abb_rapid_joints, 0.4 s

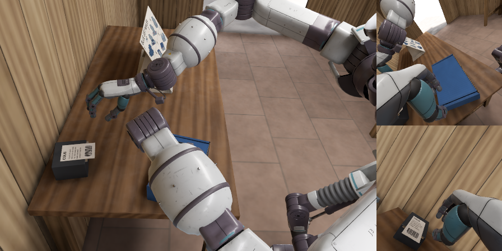R joints 131 32 -118 93 20 -37 95, 948 -36 985, 48 13 -87, 83 24 49, 31, tips 22 33 153, 30 84 154, 6 84 154. L joints 101 46 -65 98 97 -80 -42, 712 145 953, 1 14 -99, 1 99 14, 44, tips 22 -26 153, 30 -90 155, 6 -90 154. Torso joints 405. Base. Camera 633 734 1673, 1 -74 -67, -99 -8 7
T_ROB_R: MoveAbsJ [131.5,32.2,-117.5,93.0,20.4,-37.5,94.7], vmax, fine, tool0;
T_ROB_R: g_MoveTo 30.7;
T_ROB_R: Set_thumb [21.5,32.5,153.4];
T_ROB_R: Set_index [29.7,83.7,154.3];
T_ROB_R: Set_middle [5.8,83.6,154.0];
T_ROB_L: MoveAbsJ [100.6,45.6,-65.4,98.5,97.2,-80.3,-41.6], vmax, fine, tool0;
T_ROB_L: g_MoveTo 43.7;
T_ROB_L: Set_thumb [21.6,-25.9,153.3];
T_ROB_L: Set_index [29.9,-89.7,154.6];
T_ROB_L: Set_middle [5.6,-90.4,154.3];
Set_torso [405.4];
Set_base [0.0,0.0,0.0];

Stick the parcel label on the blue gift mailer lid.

T_ROB_R: MoveAbsJ [124.3,35.8,-111.8,92.5,6.5,-31.0,98.6], vmax, fine, tool0;
T_ROB_R: g_MoveTo 31.2;
T_ROB_R: Set_thumb [21.7,32.5,153.5];
T_ROB_R: Set_index [29.7,83.9,154.3];
T_ROB_R: Set_middle [5.8,83.7,154.1];
T_ROB_L: MoveAbsJ [100.6,45.5,-65.5,98.4,97.1,-80.4,-41.5], vmax, fine, tool0;
T_ROB_L: g_MoveTo 43.6;
T_ROB_L: Set_thumb [21.8,-26.0,153.1];
T_ROB_L: Set_index [29.8,-89.4,154.6];
T_ROB_L: Set_middle [5.6,-89.8,154.3];
Set_base [-0.1,0.0,0.0];
